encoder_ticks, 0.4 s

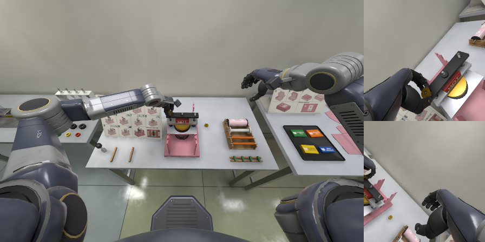R joints 74 83 -63 112 75 -69 20, 502 -270 1195, 24 7 -97, 93 25 25, 49, tips 15 15 124, 21 79 126, 4 79 126, -12 79 122, -27 81 109. L joints 31 84 -98 88 57 -55 51, 570 73 995, -2 0 -100, -96 30 2, 20, tips 17 -29 124, 24 -63 125, 6 -65 124, -10 -40 59, -21 -40 54. Torso joints 656. Base. Head 0 52. Camera 109 -1 1510, 61 0 -79, 0 -100 0
2893,2987,1331,3319,2901,1263,2279,49,15,15,124,21,79,126,4,79,126,-12,79,122,-27,81,109,2405,3005,928,3049,2697,1418,2627,20,17,-29,124,24,-63,125,6,-65,124,-10,-40,59,-21,-40,54,656,0,0,2048,2048,2640

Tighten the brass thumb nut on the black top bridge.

2892,2989,1333,3318,2902,1262,2280,49,15,15,124,21,79,126,4,79,126,-12,80,122,-27,81,109,2441,2982,968,2941,3059,1509,1947,5,18,-60,111,22,-49,120,5,-50,118,-10,-42,57,-21,-41,52,655,0,0,2048,2046,2639
